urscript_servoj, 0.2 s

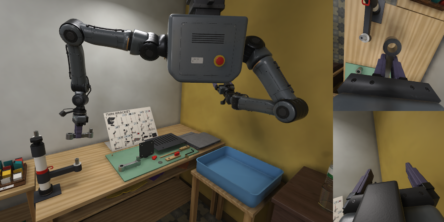R joints -44 20 -10 138 19 19 3, 376 -237 1286, 92 8 39, 6 -100 6, 94. L joints 36 106 -100 101 -32 -5 34, 89 667 991, -11 13 -99, 78 62 0, 19. Torso joints 716. Base. Camera -833 189 1394, 96 -3 -26, -3 -100 2
servoj([-0.7604, 0.3435, -0.1742, 2.4088, 0.3238, 0.3400, 0.0515]) # right
rq_move(0) # right
servoj([0.6270, 1.8449, -1.7471, 1.7544, -0.5574, -0.0838, 0.5923]) # left
rq_move(203) # left
set_torso([0.716])
set_base([0.000, 0.000, 0.0000])

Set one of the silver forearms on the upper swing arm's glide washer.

servoj([-0.7600, 0.3427, -0.1749, 2.4083, 0.3240, 0.3404, 0.0512]) # right
servoj([0.6138, 1.9014, -1.6980, 1.6900, -0.6093, -0.0075, 0.5269]) # left
rq_move(255) # left
set_base([0.000, 0.000, 0.0003])
